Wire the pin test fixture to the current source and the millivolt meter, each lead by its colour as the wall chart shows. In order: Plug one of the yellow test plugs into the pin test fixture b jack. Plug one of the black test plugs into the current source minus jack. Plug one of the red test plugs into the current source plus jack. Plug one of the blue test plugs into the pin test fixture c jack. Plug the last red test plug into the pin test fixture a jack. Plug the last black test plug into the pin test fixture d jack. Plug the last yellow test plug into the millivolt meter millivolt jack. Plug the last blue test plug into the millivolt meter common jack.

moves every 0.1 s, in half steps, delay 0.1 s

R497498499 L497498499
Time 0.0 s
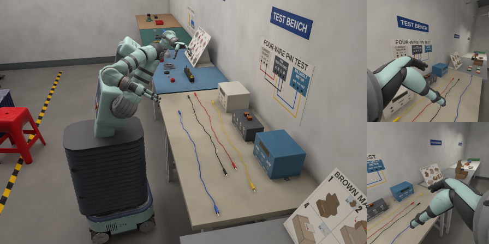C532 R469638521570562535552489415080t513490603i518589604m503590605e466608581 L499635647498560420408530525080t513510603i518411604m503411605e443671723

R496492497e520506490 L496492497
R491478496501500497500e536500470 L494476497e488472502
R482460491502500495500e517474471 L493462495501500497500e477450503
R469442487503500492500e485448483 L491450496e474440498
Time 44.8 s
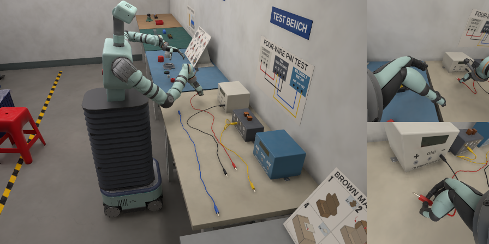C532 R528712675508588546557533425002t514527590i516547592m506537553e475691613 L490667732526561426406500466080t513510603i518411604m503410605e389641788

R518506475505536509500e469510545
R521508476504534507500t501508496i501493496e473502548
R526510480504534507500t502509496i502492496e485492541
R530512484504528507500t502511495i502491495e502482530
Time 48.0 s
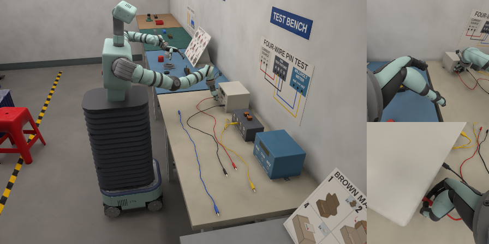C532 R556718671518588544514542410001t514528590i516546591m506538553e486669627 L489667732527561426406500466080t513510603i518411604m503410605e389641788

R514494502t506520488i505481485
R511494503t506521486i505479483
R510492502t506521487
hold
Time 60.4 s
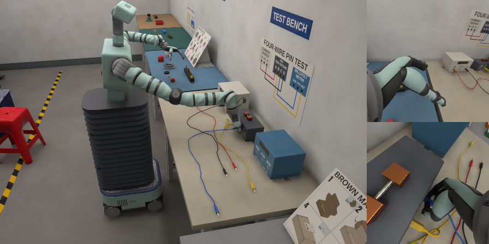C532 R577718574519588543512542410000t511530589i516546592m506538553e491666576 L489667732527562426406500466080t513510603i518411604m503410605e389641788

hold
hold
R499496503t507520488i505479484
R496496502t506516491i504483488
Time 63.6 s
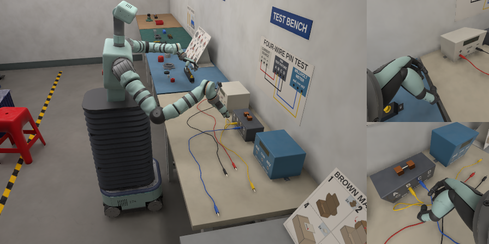C532 R555695582520579558558538428017t514519590i514560591m506537561e468681552 L517689720510585448402500481022t514487591i514440592m505464563e428660780

R428450539509468482500 L496498500t500494498i502510496m500500498
R429450541508466480500 Lt500498500i500499500m500500499
R431452540508466480500 Li499498501
R433454541509466482500 Lt500499500i498494502m500500501
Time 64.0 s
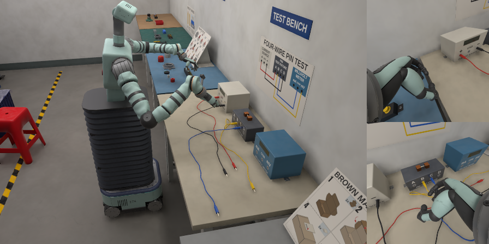C532 R539684592516573566579530447017t514519590i514560591m506537562e458683545 L517689720510585448402500480014t514481590i515445590m505464562e428661780

R435456540509468482500 Li499497501
R437458539508468480500e473518500
R441460538508466480500e476522506
R442462537508466480500e479518507
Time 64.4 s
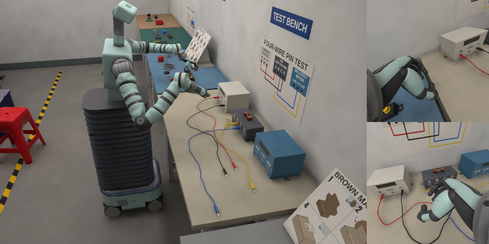C532 R525675601510568573593519469017t514519590i514560591m506537562e450686543 L517689720510585448402500480016t514481590i514440592m505464562e428661780

R448466534508468480500e482518509
R457470529508468480500e486520512
R466478522509470482500e489520514
R476484515508474485500e493518517
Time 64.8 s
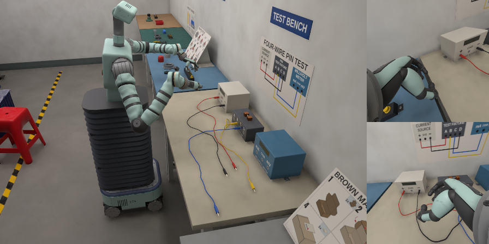C532 R514668608502563577600505494017t514519590i514560591m506537562e446690544 L517689720511585448402500480016t514481590i514440592m505464562e428661780

R488490506504484491500
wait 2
R498496501
hold
L498496501
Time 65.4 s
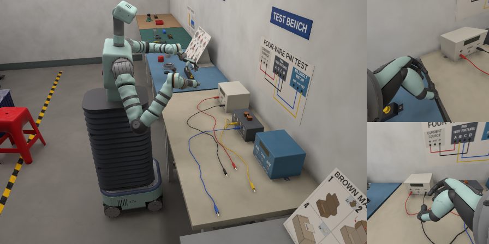C532 R512667610497561579600500503017t514519590i514560591m506537562e445693546 L517689720511585448402500480016t514481590i514440592m505464562e428661780

L496494502
hold
L497496499
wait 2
B500499500
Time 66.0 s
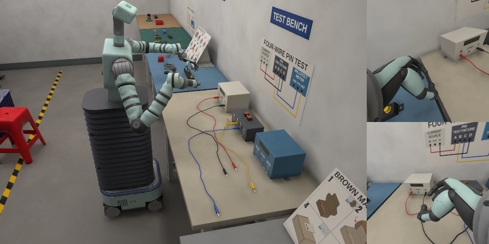C532 R512667610497561579600500503017t514519590i514560591m506537562e445692546 L517689720511585448402500480016t514481590i514440592m505464562e428661780

B500495500
B500490500
B500484500
B500478500
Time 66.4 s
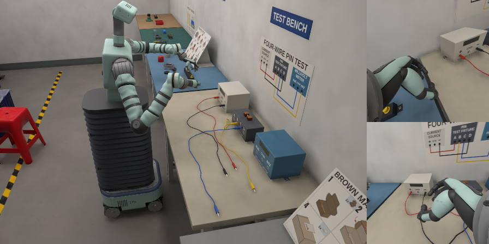C532 R513667608497561579600500503017t514519590i514560591m506537562e445692544 L518689718511585448402500480016t514481590i514440592m505464562e429661778

B500473500
B500468500
B500463501
B500459501
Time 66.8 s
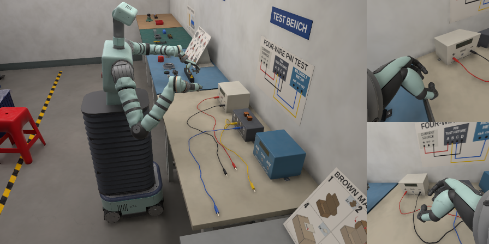C532 R515667596497561579600500503017t514519590i514560591m506537562e447692533 L520689706511585448402500480016t514481590i514440592m505464562e431661766

B500454500
B500450500
B500446500
B500443500
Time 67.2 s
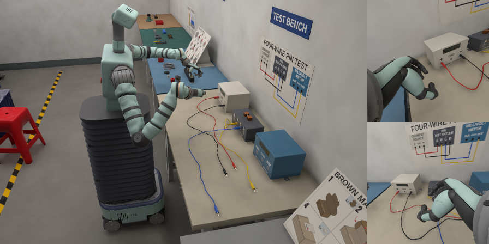C532 R519667577497561579600500503017t514519590i514560591m506537562e451692513 L523689687511585448402500480016t514481590i514440592m505464562e434661747

B500439501
B500436501
B499434500
B499433500
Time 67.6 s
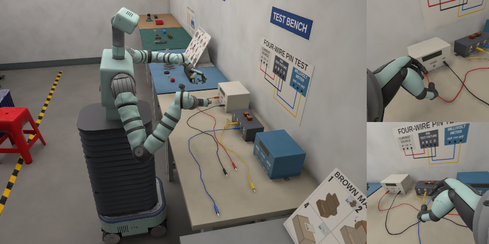C532 R524667551497561579600500504017t514519590i514560591m506537562e456692487 L528689661511585448402500480016t514481590i514440592m505464562e439661720

B500431501
B500429501
B500428500
B500427500
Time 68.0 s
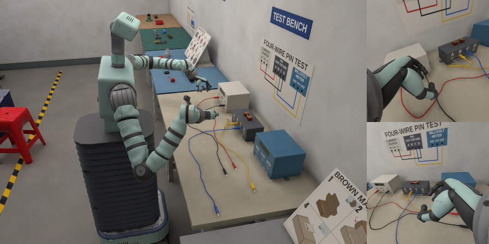C532 R529667520497561579600500504017t514519590i514560591m506537562e462692456 L534689630511585448402500480016t514481590i514440592m505464562e445661690

B500427501
B500429501
B500429500
B500430500
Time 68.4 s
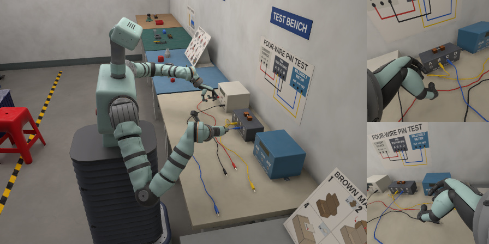C532 R536667488497561579600500504017t514519590i514560591m506537562e469692425 L540689598511585448402500480016t514481590i514440592m505464562e451661658

B500432501
B500434501
B500437500
B500440500
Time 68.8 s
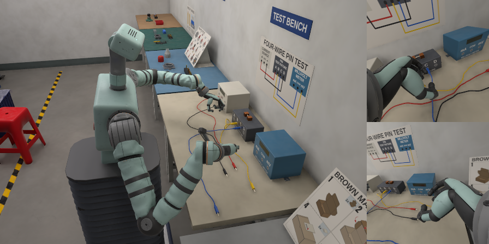C532 R542667458497561579600500504017t514519590i514560591m506537562e475692395 L546689569511585448402500479016t514481590i514440592m505464562e456661628

B500443500
B500446501
B500449501
B499454500
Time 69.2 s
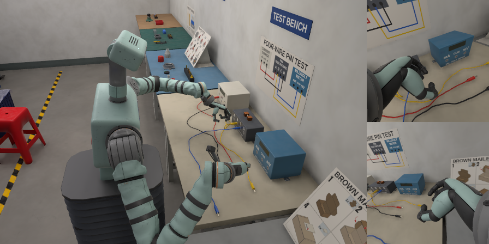C532 R547667433497561579600500504017t514519590i514560591m506537562e480692369 L551689543511585448402500479016t514481590i514440592m505464562e461661603

B499459500
B500463500
B500468500
B500473500
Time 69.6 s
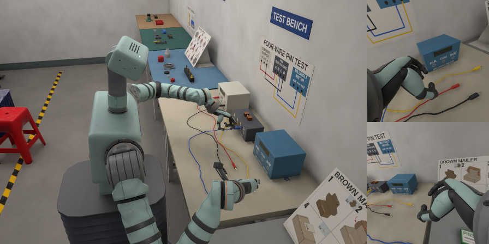C532 R550667414497561579600500504017t514519590i514560591m506537562e484692351 L554689525511585448402500479016t514481590i514440592m505464562e465661584

B500478500
B500484500
B500489501
hold
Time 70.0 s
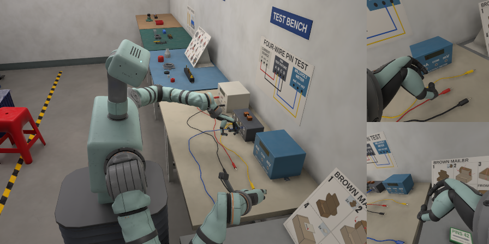C532 R553667404497561579600500504017t514519590i514560591m506537562e486692341 L557689514511585448402500479016t514481590i514440592m505464562e467661574

hold
hold
hold
hold
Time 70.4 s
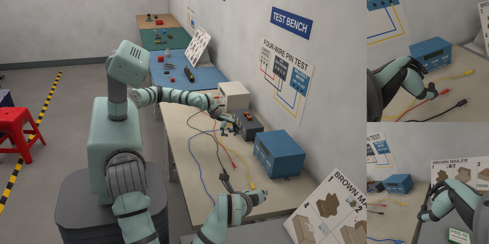C532 R553667404496561579600500504017t514519590i514560591m506537562e486692340 L557689514511585448402500479016t514481590i514440592m505464562e467661573

hold
L500512496505500502500
L503530494513502504500
L506546490516502505500
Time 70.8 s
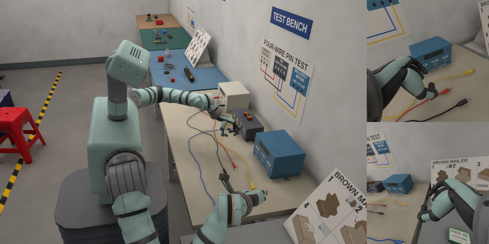C532 R553667404496561579600500504017t514519590i514560591m506537562e486692340 L557690514511586449402500479016t514481590i514440592m505464562e467661573

L508560489513502504500
L510572488514502506500
L509576486516500505500
L505570488515500503500
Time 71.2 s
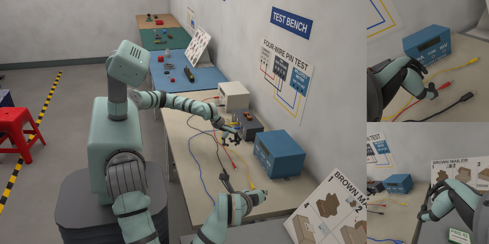C532 R553667404496561579600500504017t514519590i514560591m506537562e486692340 L559704512506591459402498481016t514481590i514440592m505464562e472667568

L504560491513502503500
L502544495508502503500
L499528498505500502500
L498514501
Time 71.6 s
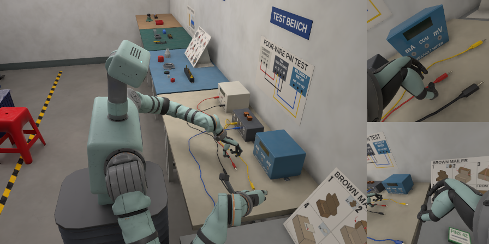C532 R553667404496561579600500504017t514519590i514560591m506537562e486692340 L560718510503595468402497482016t514481590i514440592m505464562e475674563

hold
L497498499
hold
hold
L504506487t500497500i500503500
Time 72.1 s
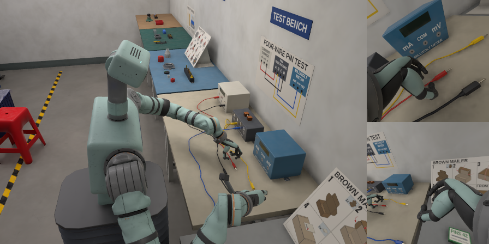C532 R553667404496561579600500504017t514519590i514560591m506537562e486692340 L560720510503595469402497481016t514481590i514440592m505464562e475675563

L508514476t501495500i501505500
L508518476i501505500
L507520478i501505500
L503516487i500505500
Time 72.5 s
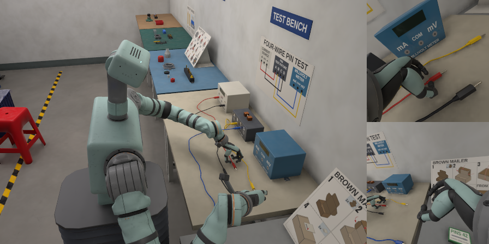C532 R553667404496561579600500504017t514519590i514560591m506537562e486692340 L562723506503595469402497481010t514477590i515444592m505464562e477678559

L499510494t500499500i500505500
Lt500498500i500505500
L497500499t500497500i501505500
Lt500497500i501505500
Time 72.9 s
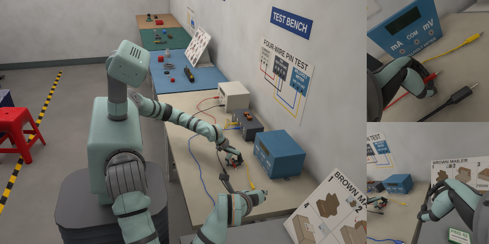C532 R553667404496561579600500504017t514519590i514560591m506537562e486692340 L562726504503595469402497481006t515475590i515449592m505464562e478680557

Lt500499500i501505500
Lt500497498i500504498m500500499
Lt501491496i501508495m500500498
L496498502t501487493i502511492m500500497
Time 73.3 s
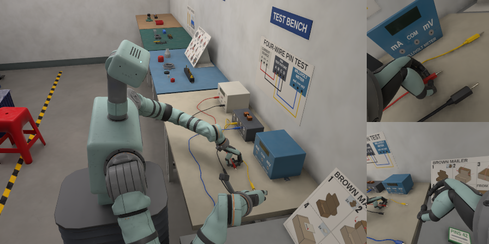C532 R553667404496561579600500504017t514519590i514560591m506537562e486692340 L562726504503595469402497481003t515474591i516452592m505464562e478680557

L496480505t501489495i502509495
L495460512500498500500t501492497i501506498m500500497
L491454522498486501500t501495498i500505499
L488458533496474502500m500500497
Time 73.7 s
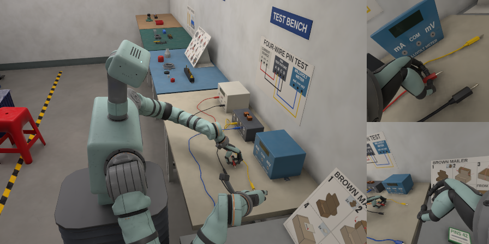C532 R553667404496561579600500504017t514519590i514560591m506537562e486692340 L562722505503595469402497481001t514472590i517454591m505464559e477678559

L484464547497468504500
L483468554496466505500t502494497m500500497
L482476561496464505500t502493497i501506497
L482480566496464505500i501505497m500500498
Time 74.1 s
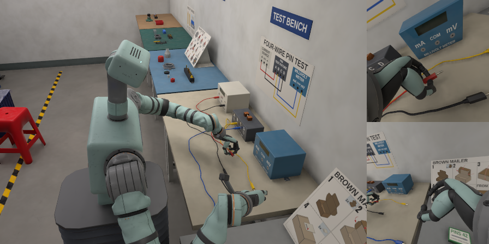C532 R553667404496561579600500504017t514519590i514560591m506537562e486692340 L559715515508594468409494459001t514473590i516453592m505464556e473675564

L481484568496464505500m500499498
L480488569496464505500
L480492571497464504500
L481494573497466504500m500499499
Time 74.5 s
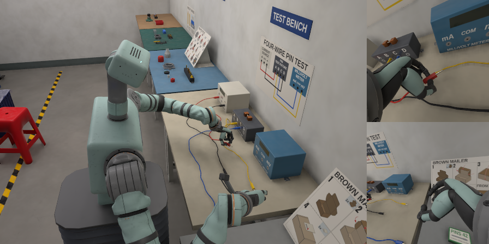C532 R553667404496561579600500504017t514519590i514560591m506537562e486692340 L556712530514593467424489436002t515473590i516454591m505463553e467671568

L481496573496466505500e480480517
L481498573496464505500e483480515
L484500574497464504500
L485500575497464504500
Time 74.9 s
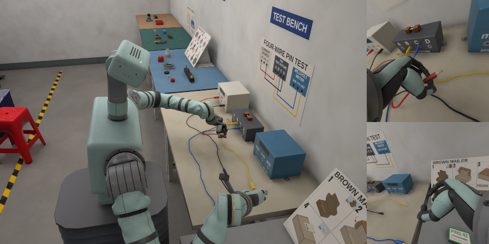C532 R553667404496561579600500504017t514519590i514560591m506537562e486693340 L552711546520593469445484418002t515473590i516454591m505462553e462667572

L485502575496464505500
L489504574496464505500
L491504574497464504500
L493506573497464504500
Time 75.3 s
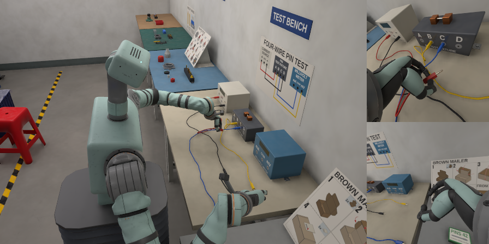C532 R553667404496561579600500504017t514519590i514560591m506537562e486692340 L550712563525593472470480407002t515473590i516454591m505462552e459665574

L495506573497464504500
L498506571497464504500t501492496i500506497
L503508566496464505500t502491496i501507496
L510510562496466505500t501489495i501508496
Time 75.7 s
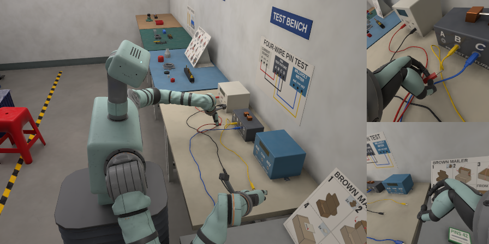C532 R553667404496561579600500504017t514519590i514560591m506537562e486692340 L550714580530593477497476403002t515473590i516454591m505462552e461664574

L517510554499472503500t502488494i502509495
L523508544501480502500t501487494i502511494
L525506530500490500500t501487493i502511493
L524504517t501486493i502513493
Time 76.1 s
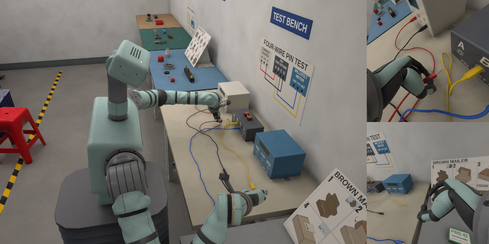C532 R553667404497561579600500504017t514519590i514560591m506537562e486692340 L554717593532593481519474405001t515472590i516454591m505462552e470665570

L517500507502500499500t502486493
Lt502488494i501511494
Lt502492496i501507496
Lt502494497i501506497
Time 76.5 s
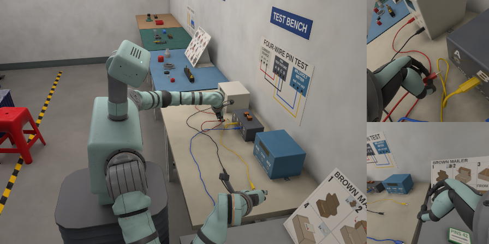C532 R553667404496561579600500504017t514519590i514560591m506537562e486692340 L558718595532593481520474406001t515472590i516454592m505462552e474666568

Li500506497
L500496500t501493497
hold
hold
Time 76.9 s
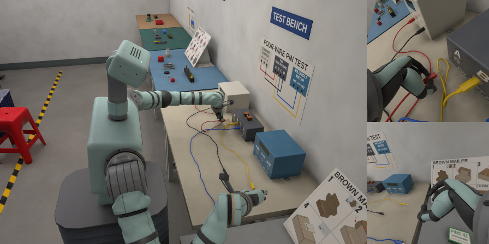C532 R553667404496561579600500504017t514519590i514560591m506537562e486692340 L558718595532593481520474406002t516473590i515454592m505462552e474666568

L515496503500496500500
L532494506500492500500
L536492504500492500500t501492497
L533494503t501490496i502508496
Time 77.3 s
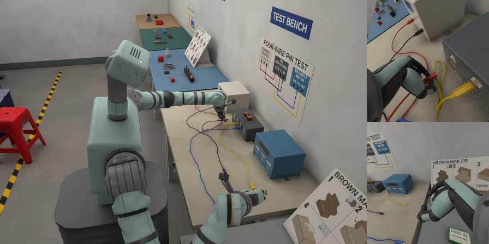C532 R553667404497561579600500504017t514519590i514560591m506537562e486692340 L561718596532593482523474406002t516473590i515454592m505462552e479665565

L524496503502498499500t500492497i501507497
L515494503t501491496i502508496
Lt501493497i500506497
L500496500
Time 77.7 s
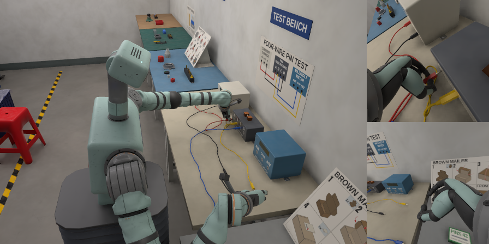C532 R553667404496561579600500504017t514519590i514560591m506537562e486692340 L568718597533593483525474407002t515472591i516454592m505462552e487663560

hold
hold
hold
L507498501t501491496i501507496
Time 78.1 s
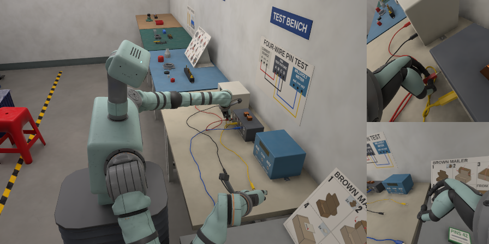C532 R553667404496561579600500504017t514519590i514560591m506537562e486692340 L568717597533593483525474407002t515472591i515454592m505462552e488663560

L515498503t502488494i502510494
L519498502t503487493i503512492
L521496501t503484492i503514491
L518496500t504483490i503516489
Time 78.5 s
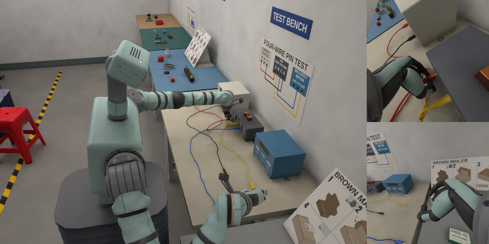C532 R553667404497561579600500504017t514519590i514560591m506537562e486692340 L570718598533593483525474407001t514472590i516454592m505462552e492662557

L515496499t505481489i504517488
L512496498t506479487i505519485
L512494496t506477485i505521483
Lt506478486
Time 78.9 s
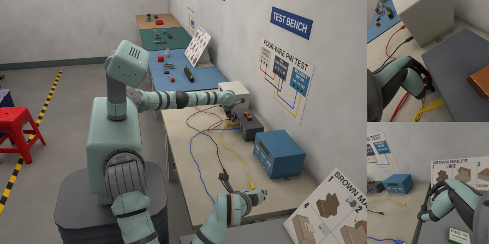C532 R552667404497561579600500504017t514519590i514560591m506537562e486692340 L573718598533593483525474407000t512471589i516454591m505462552e497659553

hold
hold
hold
L503496496t507480488i505520484
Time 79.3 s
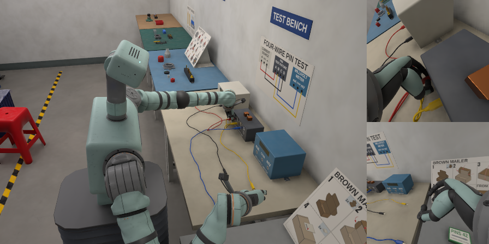C532 R553667404497561579600500504017t514519590i514560591m506537562e486693340 L573718598533593483526474407000t510470589i516453592m505462552e498659552

L496496497t507484492i504517488
L494496497t506488494i503514491m500500499
L494496497t505492497i502510495
Lt503495498i501507496
